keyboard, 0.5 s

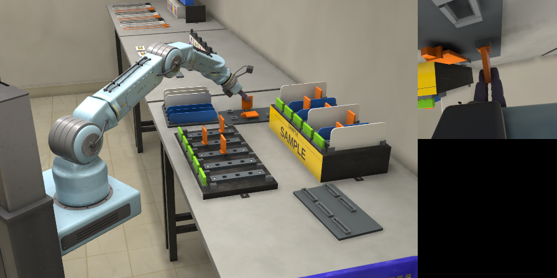R 142 699 1863, 70 71 12, -18 0 98, 6. Base. Camera 765, 0 42 91, 100 1 0

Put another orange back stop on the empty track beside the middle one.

> a4 r44 s56 e10 x6
